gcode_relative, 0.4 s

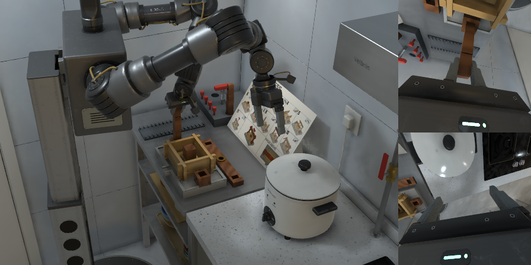R 547 -266 409, 11 -31 -94, 23 -92 33, 110. L 336 199 210, -11 49 -86, -98 -21 0, 26. Base. Camera 37 -1546 1316, 18 81 -56, 98 -22 0

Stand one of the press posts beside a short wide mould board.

T2 G91 G1 X0.3 Y0.1 Z-9.9 A0.0 B0.0 C0.0 S14.3
